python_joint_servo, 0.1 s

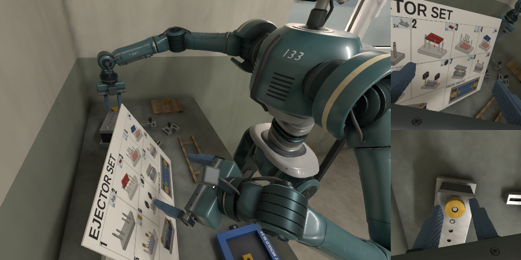R joints 85 42 -103 51 -82 75 87, 582 -403 956, 0 0 -100, -98 -19 0, 38. L joints 1 42 6 127 -97 63 -13, 429 189 1093, 52 -75 -40, -71 -64 28, 110. Torso joints 487. Base. Camera 501 458 1424, -28 -76 -58, -95 30 7
right.servo_j([1.489, 0.740, -1.801, 0.892, -1.438, 1.308, 1.518])
right.gripper.move(0.038)
left.servo_j([0.012, 0.726, 0.106, 2.223, -1.690, 1.095, -0.222])
left.gripper.move(0.110)
torso.move(0.487)
base.move(0.000, 0.000, 0.000)

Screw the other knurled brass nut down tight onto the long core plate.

right.servo_j([1.523, 0.754, -1.795, 0.914, -1.442, 1.344, 1.448])
